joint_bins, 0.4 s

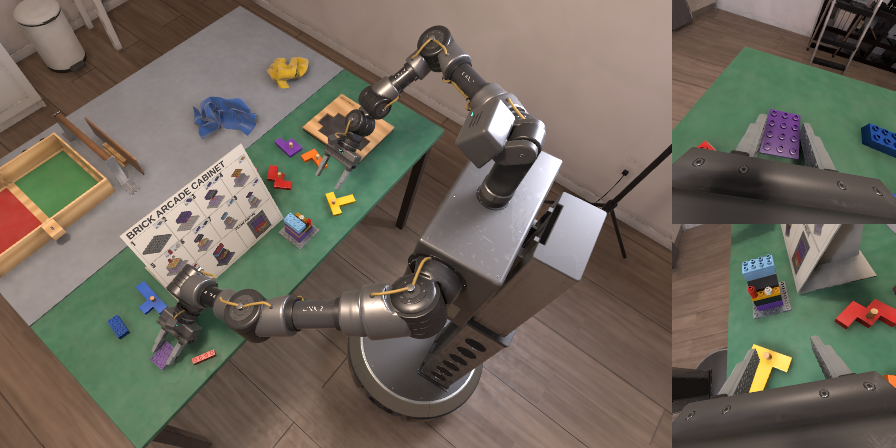R joints 89 38 -124 103 -14 8 -109, 522 -107 95, 9 70 -70, 99 -13 0, 72. L joints 64 32 -82 37 -68 -65 0, 600 604 26, 4 84 -54, 100 -5 0, 47. Torso joints 715. Base. Camera 67 609 1297, 25 -43 -87, -84 -55 3

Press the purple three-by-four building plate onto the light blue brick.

128 128 128 128 128 128 128 168 126 169 121 221 107 117 148 86 128 128 128 128
